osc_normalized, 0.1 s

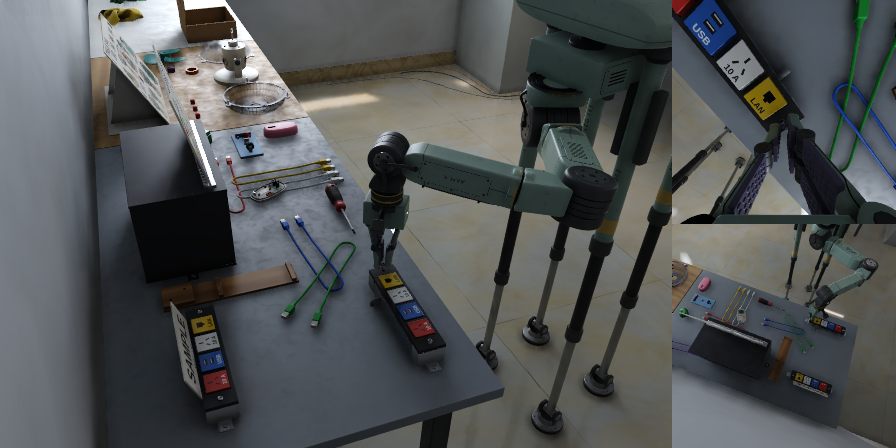R 707 26 834, 0 0 -100, 67 -75 0, 8. Base. Camera 1323 837 1632, -43 -70 -57, -85 53 0

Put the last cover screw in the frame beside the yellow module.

[0.001, 0.000, -0.006, 0.000, 0.000, 0.000, 1.00, 0.000, 0.000, 0.000]
